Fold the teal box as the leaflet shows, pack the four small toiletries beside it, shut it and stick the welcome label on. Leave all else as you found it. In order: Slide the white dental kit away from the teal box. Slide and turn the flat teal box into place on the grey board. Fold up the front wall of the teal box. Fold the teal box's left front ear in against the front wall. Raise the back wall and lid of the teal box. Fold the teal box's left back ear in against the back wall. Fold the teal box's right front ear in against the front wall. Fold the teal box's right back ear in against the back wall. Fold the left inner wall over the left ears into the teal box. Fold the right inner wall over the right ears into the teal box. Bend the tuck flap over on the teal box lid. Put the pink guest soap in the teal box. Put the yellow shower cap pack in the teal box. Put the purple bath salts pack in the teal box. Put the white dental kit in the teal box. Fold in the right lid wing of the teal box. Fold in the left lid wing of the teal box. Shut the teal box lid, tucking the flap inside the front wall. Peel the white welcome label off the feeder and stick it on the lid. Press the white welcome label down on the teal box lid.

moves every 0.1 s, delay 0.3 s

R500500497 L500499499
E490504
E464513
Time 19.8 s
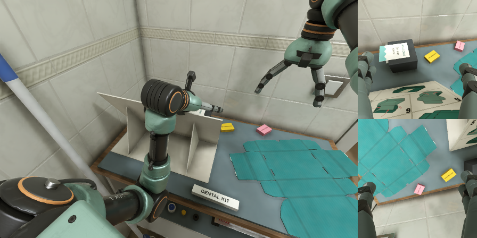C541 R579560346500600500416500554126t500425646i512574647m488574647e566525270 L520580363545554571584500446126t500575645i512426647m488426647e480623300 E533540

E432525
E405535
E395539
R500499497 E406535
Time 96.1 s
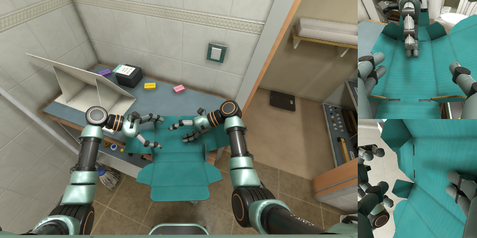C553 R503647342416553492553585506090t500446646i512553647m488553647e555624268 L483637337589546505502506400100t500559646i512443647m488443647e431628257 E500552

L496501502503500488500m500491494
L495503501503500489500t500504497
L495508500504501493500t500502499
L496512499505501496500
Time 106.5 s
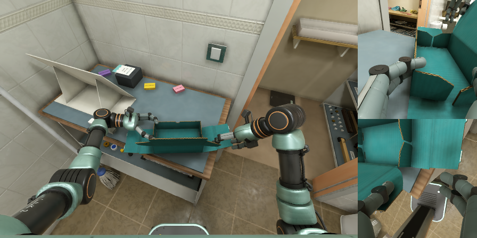C553 R548633324458589518591540511071t500455645i512543647m488543647e583628251 L478647356599517502503495400078t500591636i512504637m488487648e430617279 E500552

R509531528492500499500
R502537519494500498500
R498539513495500497500
R498525507
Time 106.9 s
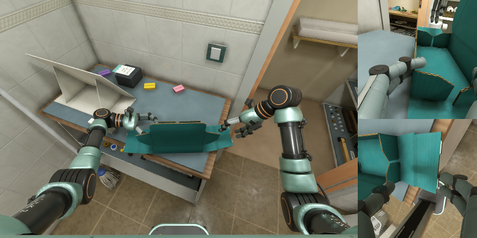C553 R556638339455589506589545506069t500456645i512543647m488543647e586622266 L478647356599517502503495400079t500591635i512504637m488487648e429617279 E500552

hold
R499501501500501499500
R499501501
R499501501
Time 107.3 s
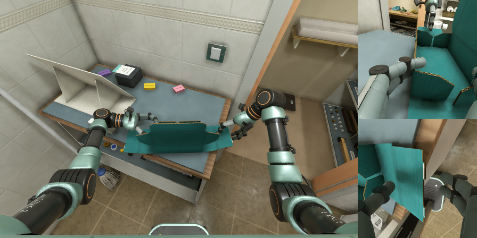C553 R556652344457590498590543503069t500456645i512543647m488543647e580621270 L478647356599517502503495400078t500591635i512504637m488487648e429617279 E500552

R497500501
R486500500
R476499499 Li500500502
R478486499501501502500 L498521492498500501500
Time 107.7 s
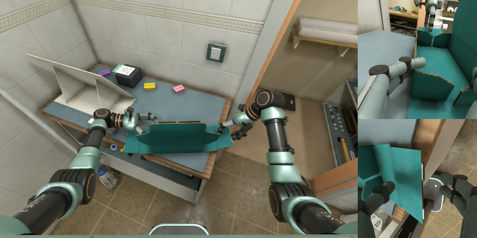C553 R557652344458591499591542502069t500456645i512543647m488543647e580622269 L478648356598517502503496400077t500590636i512504637m488488648e429617279 E500552

R485472499503501504500 Li500499503
R486467499504500505500 Li500495504
R483469499505499507500 Li500492505
R478471499505499509500 Li500490506
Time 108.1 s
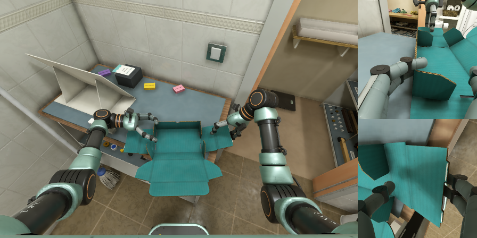C553 R550651344457590499590543502069t500456645i512543647m488543647e574623269 L478648356599516503503501400074t500588638i512506636m488489648e429617278 E500552

R474475499504499510500
R471480500501499510500
R470484501498499510500
R469488501496499510500
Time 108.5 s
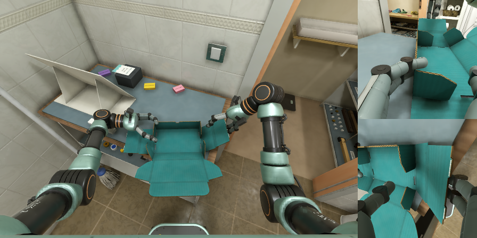C553 R542636343448585506585552506070t500456645i512543647m488543647e574623269 L478648356599516503503501400073t500588638i512506637m488489647e429617278 E500552

R467492502495499510500i500499500
R469500502495500507500
R472507502495500505500
R477513502496500503500
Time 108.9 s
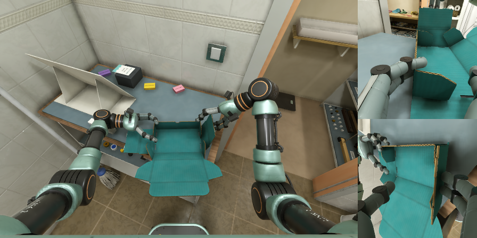C553 R529628343436577504577564506070t500456645i512544647m488543647e567623272 L478648356599516503503501400073t500588638i512506637m488489648e429617278 E500552

R482516501
R488513501499500501500
Rm500498501
L499521493
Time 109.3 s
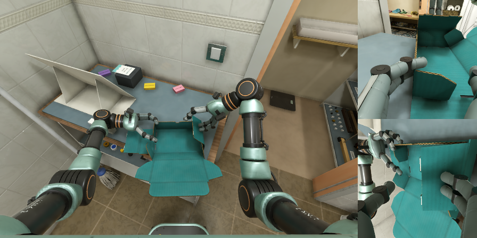C553 R518629343430572499572570502071t500456645i512543646m488545646e558622272 L478648356599516503503501400073t500588638i512505637m488489648e429617278 E500552

hold
R503500501t500496500i500505500m500504500
R522494502501500498500t500490500i500513500m500512500
R542490503503500495500t500490500i500515500m500515500
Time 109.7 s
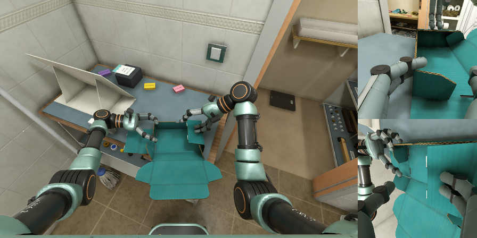C553 R515632343430571498571570501069t500456645i512542646m488542647e556622272 L478648356599516503503501400074t500588638i512505637m488489648e429617278 E500552

R550497503505500490500i500514499m500515499
R547508503506501486500i500504500m500510499
R541519502504501486500i500498500m500502499
R537527502500500487500m500497500
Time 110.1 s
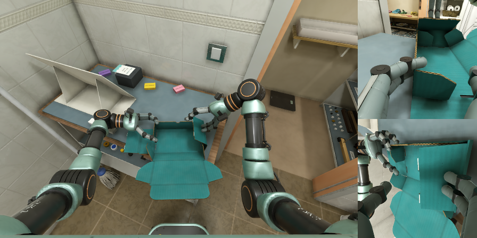C553 R524630343432573500573568503085t500449646i512552647m488550647e564622273 L478648356599516503503501400074t500588638i512505637m488489648e430617278 E500552

R533533502496500489500i500497500m500495500
R529535501494500491500
R527534501495500493500
R526531501498500495500
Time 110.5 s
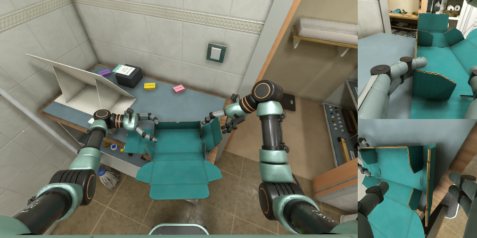C553 R542637344447585504585552506092t500446645i512555646m488557646e574622271 L478648356599516503503501400074t500588638i512505637m488489648e430617278 E500552

R525529501499501497500
R524526501
R523523502500500499500
R519517502
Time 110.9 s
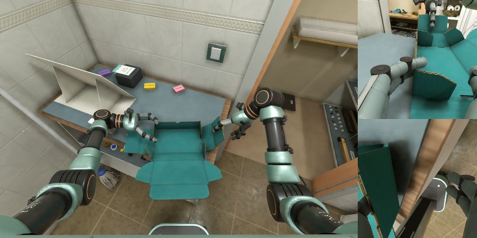C553 R555651344456590499590544503090t500446645i512554646m488554646e579622269 L478648356599516503503501400074t500588638i512505637m488489648e429617278 E500552

R506493501
R492468501501500500500
R485456501502500502500
R484457501503500504500
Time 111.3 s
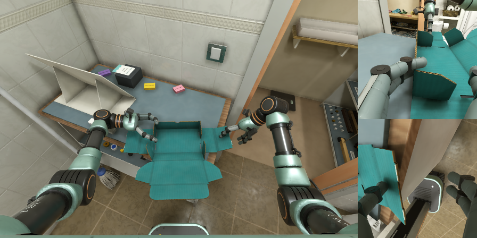C553 R565661344457590499590543502091t500445645i512554646m488554646e585621267 L478648356599516503503501400074t500588638i512505637m488489648e429617278 E500552

R485457502504500506500
R485459502504499508500
R481461501504499509500
R475464501503499509500
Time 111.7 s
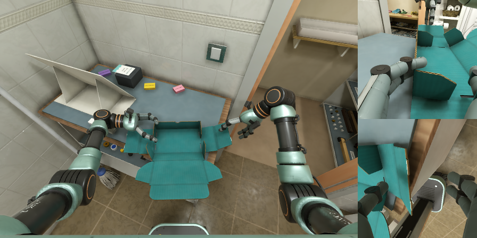C553 R560645344455589502589545503091t500446645i512554646m488553646e586620269 L478648356599516503503501400074t500588638i512505637m488489648e429617278 E500552

R465475500500499510500
R457484499498499512500
R453488498498499513500
R453490498498499512500
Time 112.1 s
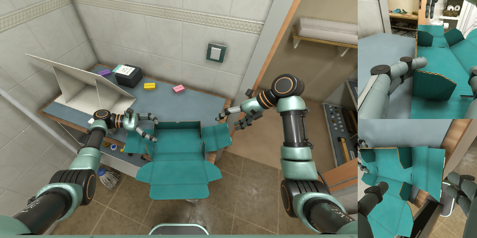C553 R552628344444583507583555507091t500446645i512554646m488553646e586618272 L478648356599516503503501400074t500588638i512505637m488489648e429617278 E500552

R451497498497498511500
R450504498496497510500
R449509499495496510500
R452514499495496509500
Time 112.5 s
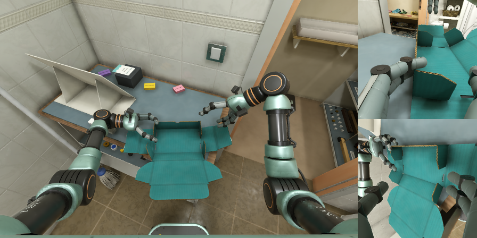C553 R535622343432573504573568507091t500446645i512554646m488553646e574621274 L478648356599516503503501400074t500588638i512505637m488489648e429617278 E500552

R463525499496497508500
R474537500498498507500
R486545501499499506500
R495546501499500504500
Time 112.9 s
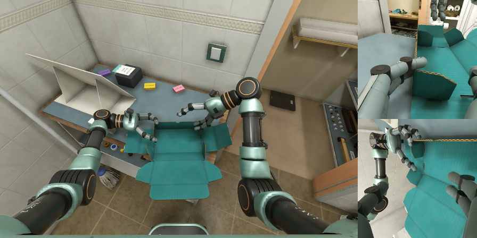C553 R511624341421561495561579505091t500446645i512554646m488553646e557622273 L478648356599516503503501400073t500588638i512505637m488489648e430617278 E500552

R499542501500500502500
R500533501
R500518501
hold
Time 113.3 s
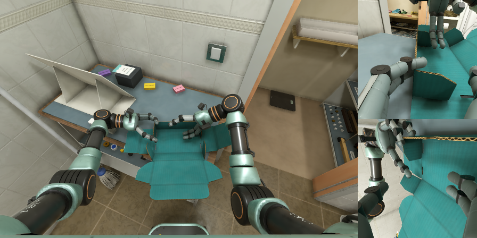C553 R503641341416553492553585505091t500446645i512554646m488553646e554624268 L478648356599516503503501400074t500588638i512505637m488489648e430617278 E500552

Ri500509500m500509500
Ri500511500m500511500
Ri500513500m500513500
Ri500514500m500514500
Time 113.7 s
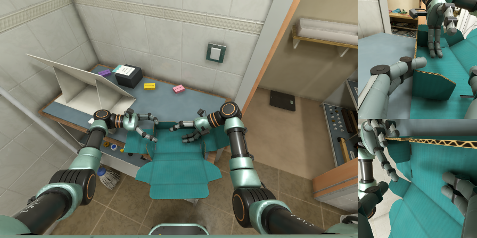C553 R503649342416554492553584506082t500446645i512545647m488545646e554625268 L478648356599516503503501400074t500588638i512505637m488489648e429617279 E500552

Ri500515499m500516500
Ri500516499m500517499 L499519494i500499500m500510496
Ri500517498m500518499 L500514494i500499500m500502499
Ri500518498m500519498 L501508494t500501500m500499500
